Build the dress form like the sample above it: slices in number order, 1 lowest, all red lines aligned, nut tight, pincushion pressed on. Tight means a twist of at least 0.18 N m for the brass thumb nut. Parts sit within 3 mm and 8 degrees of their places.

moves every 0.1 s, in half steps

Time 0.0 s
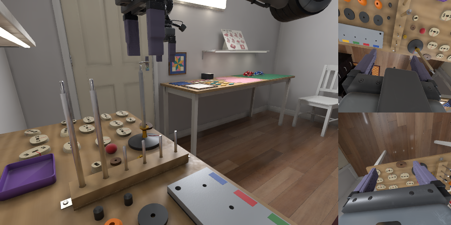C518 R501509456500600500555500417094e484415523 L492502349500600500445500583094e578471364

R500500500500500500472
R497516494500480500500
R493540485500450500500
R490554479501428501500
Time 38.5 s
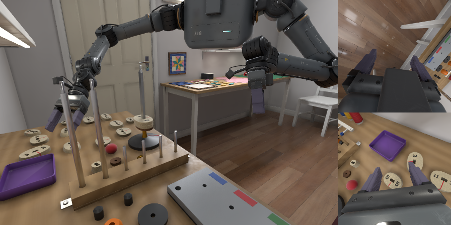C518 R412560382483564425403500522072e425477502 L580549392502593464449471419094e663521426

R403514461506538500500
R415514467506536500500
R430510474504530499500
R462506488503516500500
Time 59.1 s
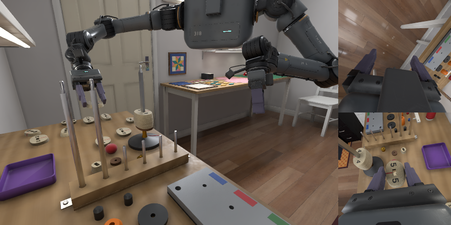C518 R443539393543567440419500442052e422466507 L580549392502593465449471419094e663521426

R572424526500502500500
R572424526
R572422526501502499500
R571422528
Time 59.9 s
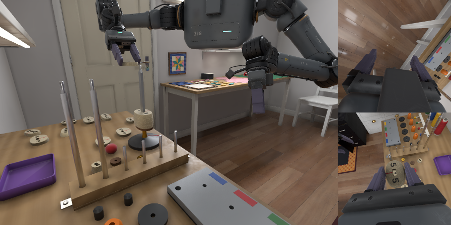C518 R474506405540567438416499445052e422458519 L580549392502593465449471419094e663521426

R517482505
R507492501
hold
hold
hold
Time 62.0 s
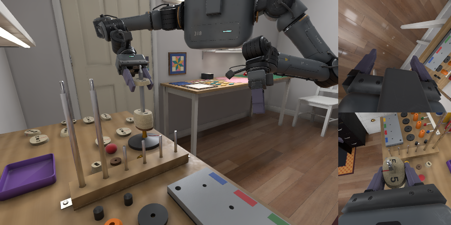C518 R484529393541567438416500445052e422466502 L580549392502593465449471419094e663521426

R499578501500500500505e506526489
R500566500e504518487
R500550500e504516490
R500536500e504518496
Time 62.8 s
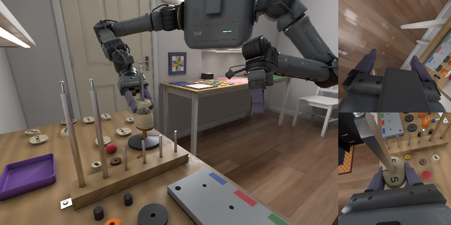C518 R484545393541567438416500445051e424472500 L580549392502593465449471419094e663521426

hold
hold
hold
hold
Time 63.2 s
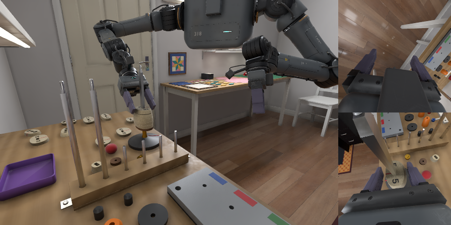C518 R484545393541567438416500445067e424472499 L580549392502593465449471419094e663521426

hold
hold
hold
R478492531
R457486561500502500495
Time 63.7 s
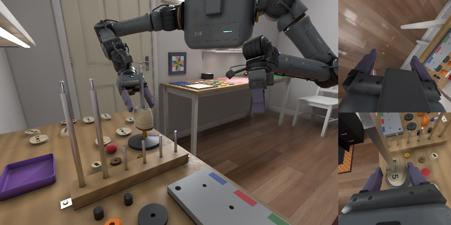C518 R482544395541567438416500445067e423471503 L581549391502593464449471419094e663521426

R447490568499514499500
R448498556497528497500
R452506534496544499500
R455512517496554499500
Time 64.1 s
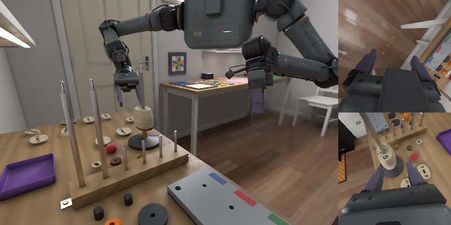C518 R469544408524565428405500468062e423468520 L580549392502593465449471419094e663521426

R453516508496558499500
R449516506494560500500
R443516506494560500500
R442518505494558500500
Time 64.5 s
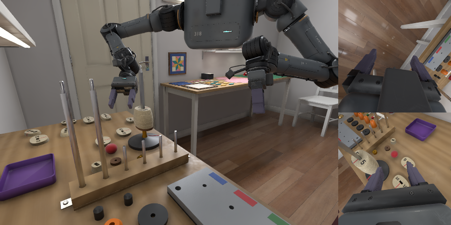C518 R458547409490562422401501513062e424471523 L580549392502593465449471419094e663521426

R436518502494558500500
R429518501494558500500e501522470
R425518499494558503500
R417518497494558503500
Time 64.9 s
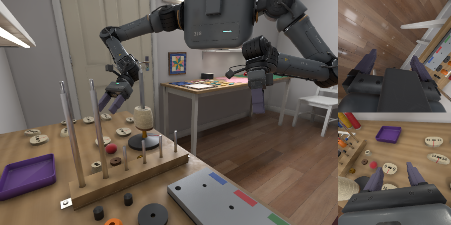C518 R442552409457559432416502555062e425477517 L580549392502593464449471419094e663521426

R411520497496558501500
R404518495497556503500
R397518494497556503500
R394516494499554501500
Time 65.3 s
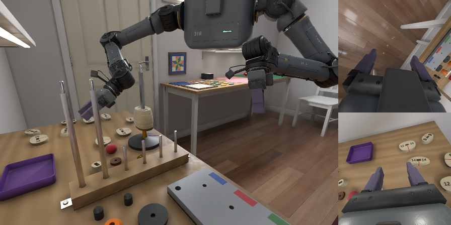C518 R419556408431557455447503585062e427484510 L580549392502593464449471419094e663521426

R395516498500552500500
R394516502501550499500
R394514505500546497500
R395512509501544496500
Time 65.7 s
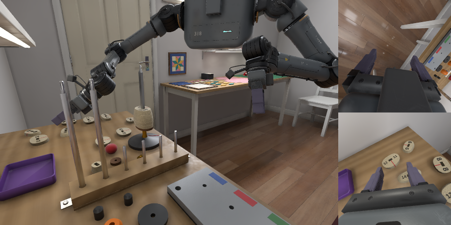C518 R396559409420558483482503598062e433498505 L580549392502593464449471419094e663521426

R395512512503542494500
R397512517501542493500
R398508521500542492500
R403506525501538490500
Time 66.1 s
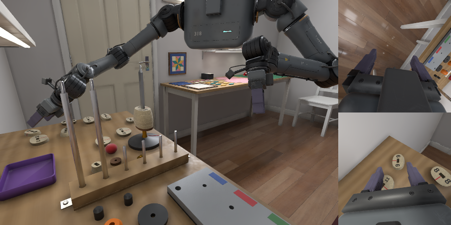C518 R373562414423563510515502599062e438504494 L580549392502593464449471419094e663521426

R415504526501534490500
R432502523500528492500
R462500510500516494500
hold
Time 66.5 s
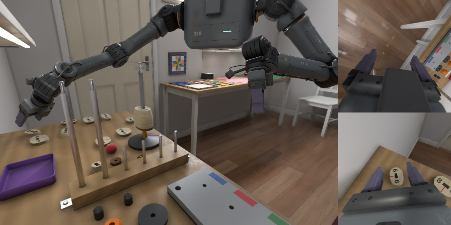C518 R362563418430567524532500595062e440501482 L580549392502593464449471419094e663521426

hold
hold
R497498500
hold
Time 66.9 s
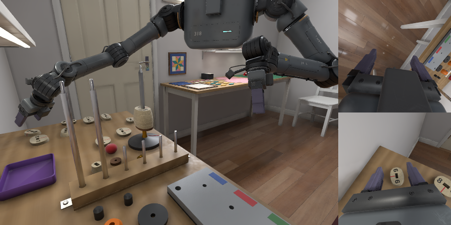C518 R362563418430567524532500595062e440501482 L580549392502593465449471419094e663521426

R499498499
R499498499
hold
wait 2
R500528500
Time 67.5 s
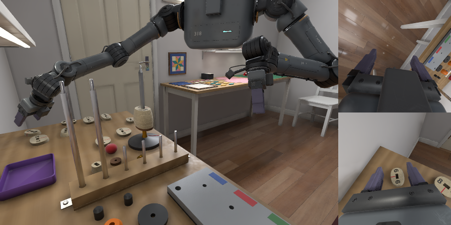C518 R361563418430567523532500595062e440501482 L580549392502593465449471419094e663521426

R500554500
R503554500
R501540499500498500495
R499526499
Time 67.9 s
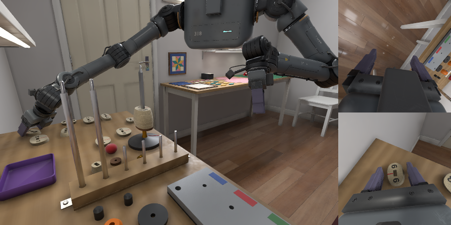C518 R361574418430567523531500595062e443502477 L580549392502593464449471419094e663521426

R500514500
hold
hold
R501506501500500500495
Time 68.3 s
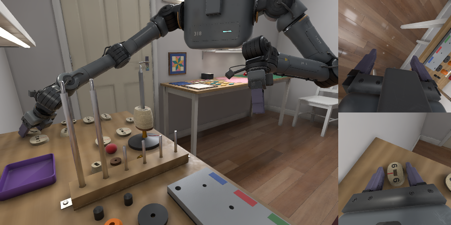C518 R361574418430567523531500595058e444502476 L580549392502593464449471419094e663521426

hold
R501506501500500500495
hold
R501506501500500500495
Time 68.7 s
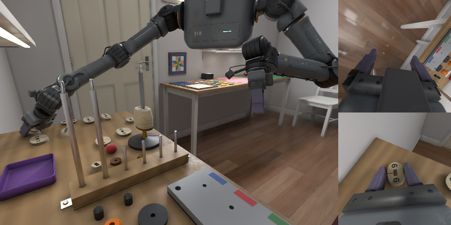C518 R361574418429567523531500595046e444502476 L580549392502593465449471419094e663521426

hold
R501506501499500499495
hold
hold
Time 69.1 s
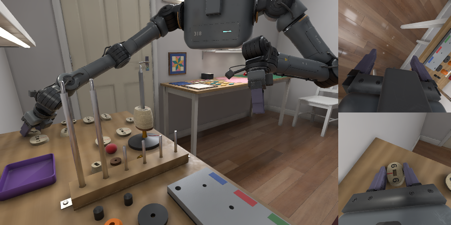C518 R361574418429567523531500595046e444502476 L580549392502593465449471419094e663521426

R510468498500494500500
R523432497500486500500
R541426495500470500500
R564440490500454500500
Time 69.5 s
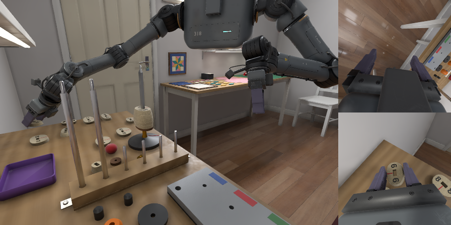C518 R368562416426567511515500599046e439503489 L580549392502593465449471419094e663521426

R582446485500444500500
R592446481500440500500
R595444481500438500500
R596444482501436499500
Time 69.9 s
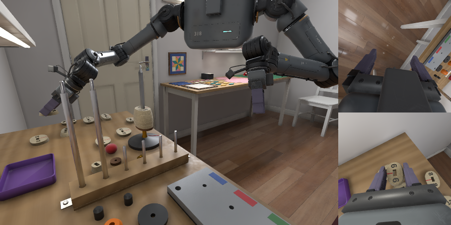C518 R389550412429567477470500595046e435501509 L580549392502593465449471419094e663521426

R599444482501436499500
R602444482500436500500
R603444483500436500500
R605446485500434500500
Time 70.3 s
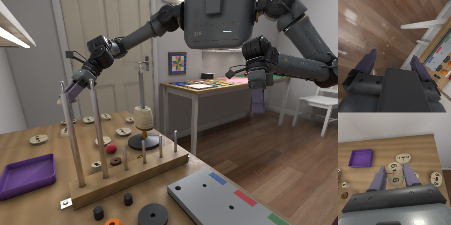C518 R411538409447567447429500570046e431492522 L580549392502593465449471419094e663521426

R605446485499434499500
R606444486499436499500
R607444488500436500500
R607444488500434500500
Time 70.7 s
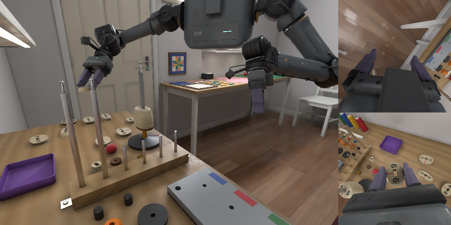C518 R434527406478567429404500529046e428481529 L580549392502593465449471419094e663521426

R607444491500434500500
R607444493500436500500
R607444493500436500500
R609444495501436499500
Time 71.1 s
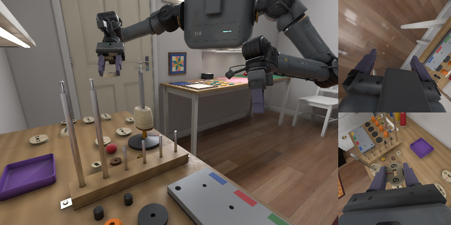C518 R454516404509567426401500487046e426478527 L580549392502593465449471419094e663521426

R600446498501438499500
R591452499500444500500
R568464499500458500500
R542478500500474500500
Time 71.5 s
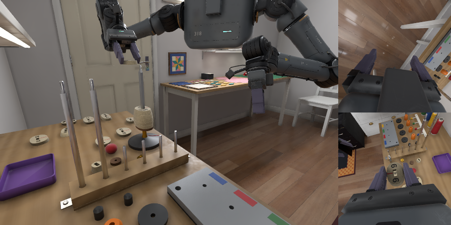C518 R474505404539567436415500448046e426481515 L580549392502593464449471419094e663521426

R520490500500488500500
R507496501
R501498501500498500500
hold
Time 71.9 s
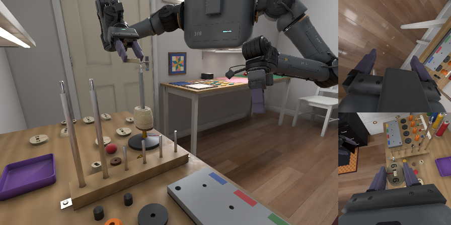C518 R476505404541567438417500445046e426482513 L580549392502593465449471419094e663521426

hold
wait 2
R501502499
R503502500
hold
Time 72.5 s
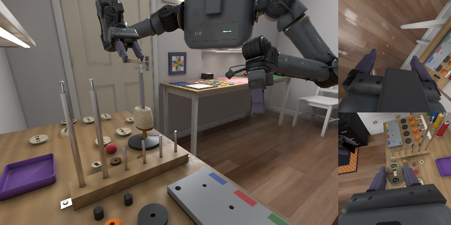C518 R476505404541567438417500445046e426482513 L580549392502593465449471419094e663521426

hold
R520500472
R536502446
R538500444
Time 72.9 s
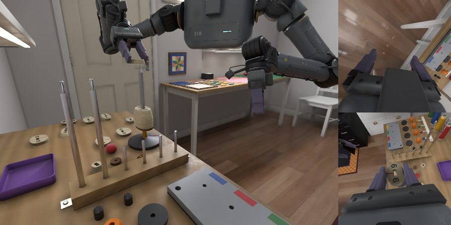C518 R481505397541567438417500444046e427485505 L580549391502593464449471419094e663521426

R528500460
R513502481
R503504497
R500510500
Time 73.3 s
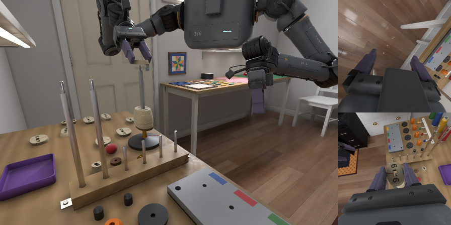C518 R484506393541567438417500445046e429487498 L580549392502593465449471419094e663521426

R500518500
R500526500
R500530500
R500532500
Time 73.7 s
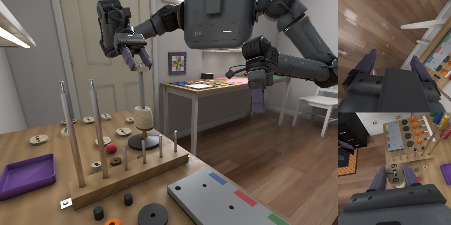C518 R484512393541567438417500445046e429489499 L580549392502593465449471419094e663521426

R499538501
R500548500
R500560500
R500572500
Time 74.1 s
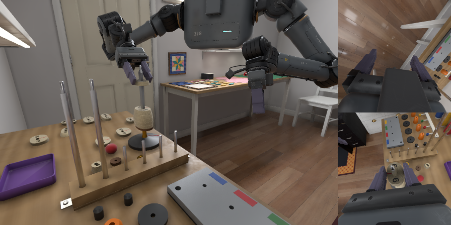C518 R484521393541567438417500444046e431493503 L580549392502593465449471419094e663521426

R501576501
R501570501
R500562500500502500505
R500548500
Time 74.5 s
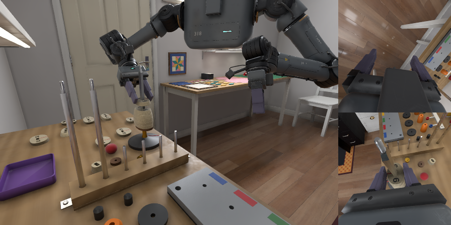C518 R484538393541567438416500445045e433499506 L580549392502593465449471419094e663521426

R500532500
R501518501
R501510501500500500516
hold
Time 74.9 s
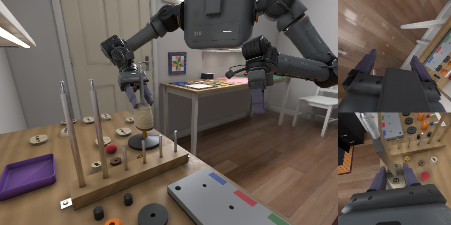C518 R484541393541567437416499445044e434500507 L580549392502593464449471419094e663521426

R501506501501500499500
hold
hold
hold
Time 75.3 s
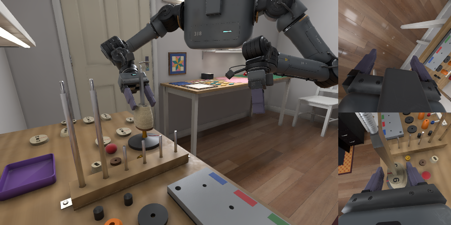C518 R484542393541567438416500445061e434501507 L580549392502593465449471419094e663521426

R499498499
hold
hold
hold
R479492533
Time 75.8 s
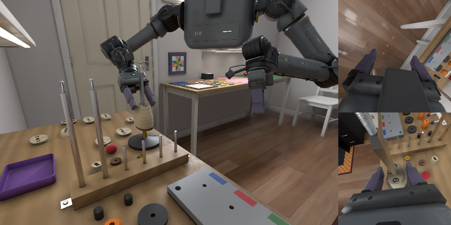C518 R484542393541567438416500445061e434500507 L580549392502593465449471419094e663521426

R457488564500498500496
R446504581499496499500
R448524581496492496500
R453544574491488494500
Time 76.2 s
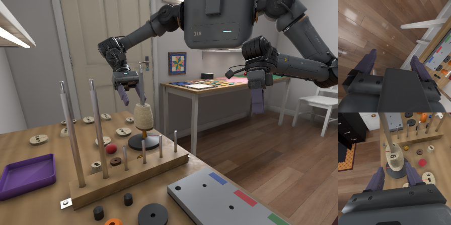C518 R474543409544565438418501442057e430489525 L580549392502594465449471419094e663521426

R454556570490486493500
R455562571490484493500
R455562568490484493500
R461554560491488492500
